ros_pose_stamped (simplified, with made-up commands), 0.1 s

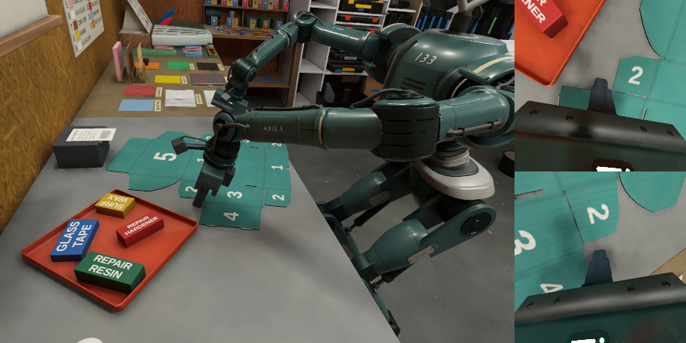R 591 -203 15, 35 -2 -94, 93 -12 35, 0. L 627 195 15, 34 -4 -94, -12 -99 0, 0. Base. Camera 575 746 460, -11 -83 -54, -99 8 9
right_pose: {position: {x: 0.5909, y: -0.2032, z: 0.0147}, orientation: {x: 0.739, y: 0.650, z: 0.125, w: 0.125}}
right_gripper: {position: 0.0000}
left_pose: {position: {x: 0.6274, y: 0.1955, z: 0.0147}, orientation: {x: 0.983, y: -0.060, z: 0.172, w: 0.012}}
left_gripper: {position: 0.0000}
base: {forward: 0.0000, left: 0.0000, turn_left: 0.000}

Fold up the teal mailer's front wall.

right_pose: {position: {x: 0.5797, y: -0.2003, z: 0.0112}, orientation: {x: 0.725, y: 0.667, z: 0.125, w: 0.116}}
right_gripper: {position: 0.0005}
left_pose: {position: {x: 0.5986, y: 0.1998, z: 0.0128}, orientation: {x: 0.985, y: -0.036, z: 0.169, w: 0.007}}
base: {forward: -0.0001, left: 0.0000, turn_left: 0.000}
